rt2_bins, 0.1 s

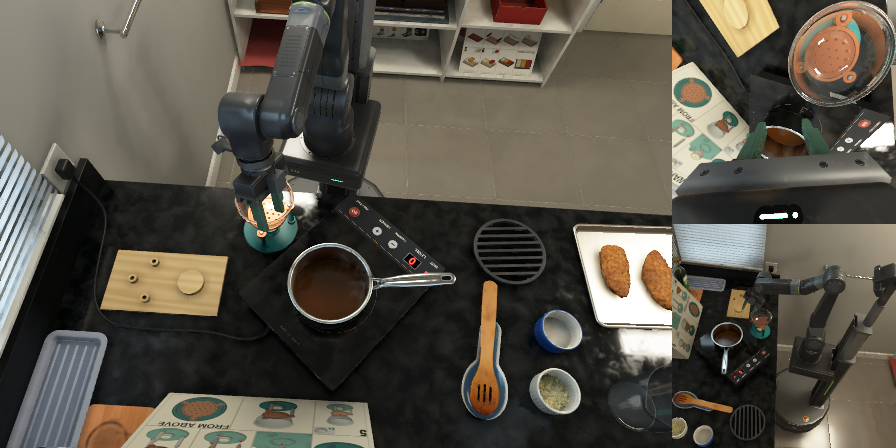R 483 -11 227, 30 19 -93, -94 22 -26, 50. Base. Camera 868 199 1010, -45 -9 -89, -24 97 3

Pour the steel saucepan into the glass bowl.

0 128 142 129 132 105 131 138 128 128 128
